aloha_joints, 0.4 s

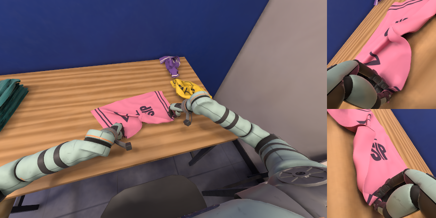R joints 26 47 -26 122 68 -85 40, 447 -177 833, 0 0 -100, 82 57 0, 0, tips 12 37 101, 18 47 104, 3 47 103. L joints 47 44 -60 132 56 -111 111, 400 91 833, 0 0 -100, -99 14 0, 0, tips 14 -36 102, 18 -49 104, 3 -50 104. Torso joints 224. Base. Head -15 45. Camera 147 -22 1339, 57 -18 -80, -26 -97 4
[0.824, 0.769, -1.054, 2.295, 0.972, -1.943, 1.929, 0.00, 0.014, -0.036, 0.102, 0.018, -0.049, 0.104, 0.003, -0.050, 0.104, 0.459, 0.827, -0.454, 2.130, 1.190, -1.478, 0.695, 0.00, 0.012, 0.037, 0.101, 0.018, 0.047, 0.104, 0.003, 0.047, 0.103, 0.224, 0.000, 0.000, 0.000, -0.262, 0.786]

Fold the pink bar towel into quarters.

[0.829, 0.777, -1.044, 2.297, 0.980, -1.938, 1.923, 0.00, 0.015, -0.047, 0.098, 0.017, -0.038, 0.100, 0.004, -0.044, 0.102, 0.465, 0.829, -0.450, 2.131, 1.193, -1.480, 0.700, 0.00, 0.015, 0.048, 0.097, 0.017, 0.036, 0.100, 0.003, 0.045, 0.103, 0.224, 0.000, 0.000, 0.000, -0.260, 0.785]
